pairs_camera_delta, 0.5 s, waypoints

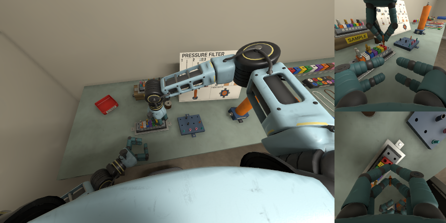R -47 45 589, 1 53 85, 77 54 -34, 0, tips 19 -6 130, 19 7 131, -19 9 131, -19 -9 132. L -108 151 552, 63 -52 57, 76 55 -34, 20, tips 19 18 109, 19 -18 109, -19 -18 109, -19 18 109. Base. Head -11 58. Camera 624, 0 -53 -85

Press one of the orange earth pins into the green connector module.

R: position x=-16 y=+4 z=-3 rotation rx=-0.3 ry=-0.5 rz=+0.4 thumb thumb_x=+0 thumb_y=+1 thumb_z=-1 index index_x=+0 index_y=-3 index_z=-1 middle middle_x=+0 middle_y=-7 middle_z=-3 ring ring_x=+0 ring_y=+7 ring_z=-2 | L: position x=+0 y=+0 z=+0 rotation rx=-0.4 ry=+0.0 rz=+0.1 grip=-1 thumb thumb_x=+0 thumb_y=+0 thumb_z=+0 index index_x=+0 index_y=+0 index_z=+0 middle middle_x=+0 middle_y=+0 middle_z=+0 ring ring_x=+0 ring_y=+0 ring_z=+0 | base forward=+0 left=+0 turn_left=+0.0
